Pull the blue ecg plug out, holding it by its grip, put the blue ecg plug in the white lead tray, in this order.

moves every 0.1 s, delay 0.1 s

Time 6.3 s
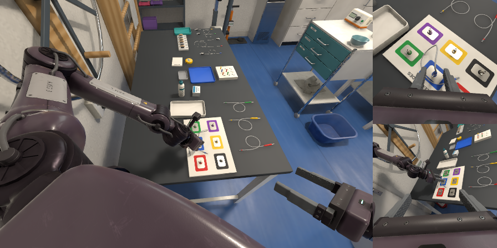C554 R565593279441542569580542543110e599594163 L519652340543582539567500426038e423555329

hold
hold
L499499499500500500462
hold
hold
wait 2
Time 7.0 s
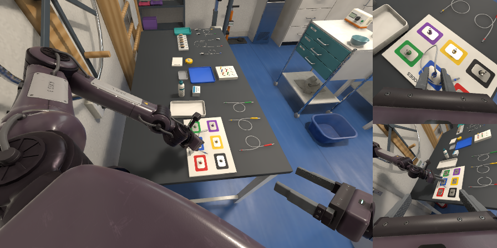C554 R565593279441542569580542543110e599594163 L519653340543582538567500426011e424555329

hold
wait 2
L500498500
L499495500
L499492499
L499489499
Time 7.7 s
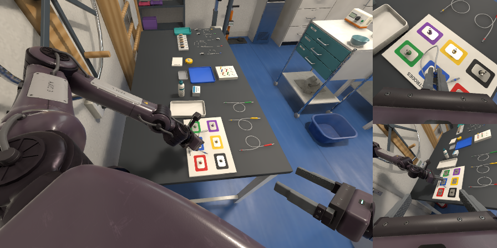C554 R565593279441542569580542543110e599594163 L519652340543582538567500425006e423555329

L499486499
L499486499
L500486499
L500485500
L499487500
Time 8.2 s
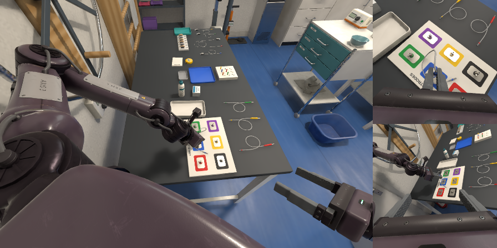C554 R565593279441542569580542543110e599594163 L519645340543582538567500426006e421552328

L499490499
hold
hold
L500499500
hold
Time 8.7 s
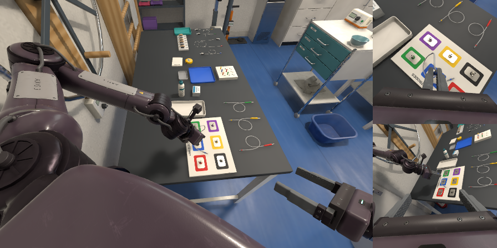C554 R565593279441542569580542543110e599594163 L519641340543582538567500426006e420552327

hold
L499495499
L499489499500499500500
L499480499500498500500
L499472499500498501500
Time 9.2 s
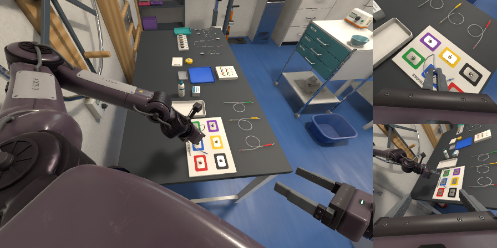C554 R565593279441542569580542543110e599594163 L519639340543582539567500426006e419551327

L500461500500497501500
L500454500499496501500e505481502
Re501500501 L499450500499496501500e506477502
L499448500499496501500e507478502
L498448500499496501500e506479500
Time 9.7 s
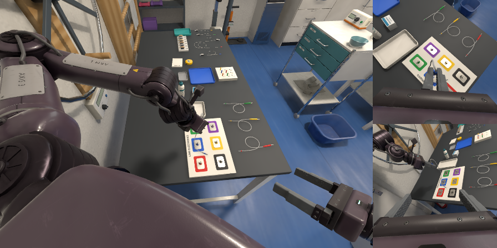C554 R565594279441542569580542543110e599595163 L519615340540583540572500430006e420541327

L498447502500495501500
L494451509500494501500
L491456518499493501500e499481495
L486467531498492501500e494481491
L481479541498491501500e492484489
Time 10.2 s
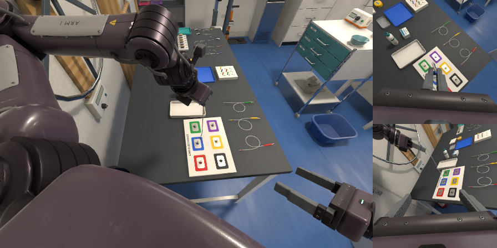C554 R565593279441542569580542543110e599594164 L516590345535583543578500438006e420532326

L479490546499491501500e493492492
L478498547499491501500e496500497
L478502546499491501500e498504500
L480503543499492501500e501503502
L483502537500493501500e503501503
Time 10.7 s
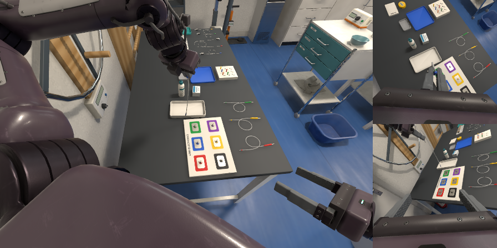C554 R566593279441542569580542543110e599594163 L504586372524586545588499453006e417529322

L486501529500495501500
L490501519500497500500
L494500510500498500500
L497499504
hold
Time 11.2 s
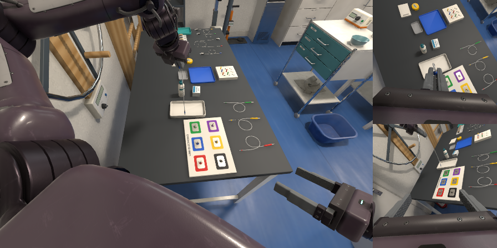C554 R565593279441542569580542543110e599594163 L499587384520587546591500460006e418530323

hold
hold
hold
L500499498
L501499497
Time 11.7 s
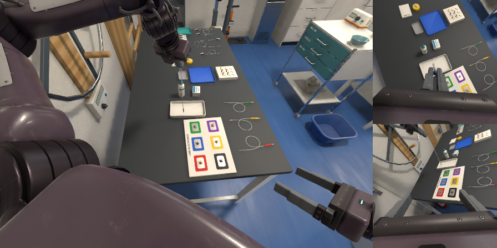C554 R565593279441542569580542543110e599594163 L499587385520586546591500460007e418530323

hold
hold
hold
hold
hold
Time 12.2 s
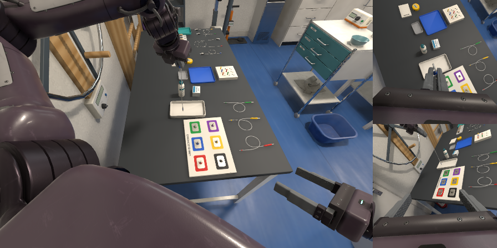C554 R565593279441542569580542543110e599594163 L499587384520586546591500459007e418530323

hold
hold
hold
hold
hold
